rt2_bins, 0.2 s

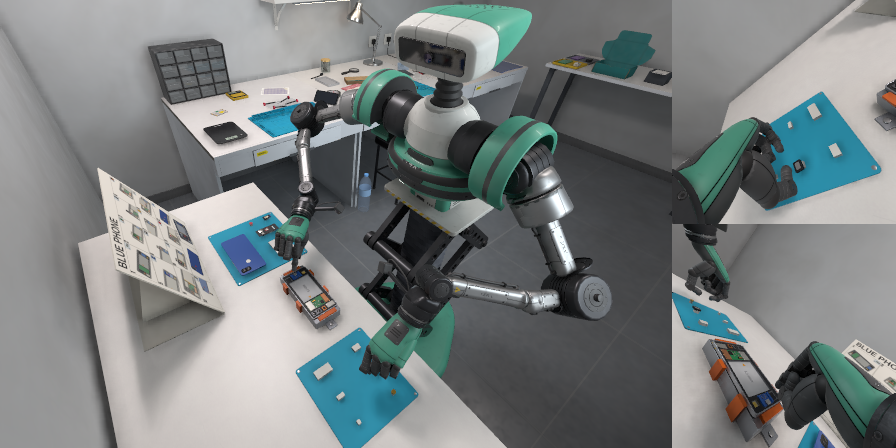R 458 -64 866, 44 38 -81, 62 52 59, 0, tips 21 44 80, 18 48 125, 6 44 74, -10 40 66, -22 39 60. L 444 267 849, 5 1 -100, -99 -13 -5, 11, tips 17 -28 106, 17 -65 107, 6 -43 74, -10 -41 66, -22 -39 59. Base. Camera 719 471 1527, -45 -60 -66, -81 59 2

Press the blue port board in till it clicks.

0 128 128 128 128 128 128 255 128 128 128 128 128 128 128 128 128 128 128 128 128 128 128 128 128 128 128 128 128 225 128 128 128 128 128 128 128 128 128 128 128 128 128 128 128 128 128 128
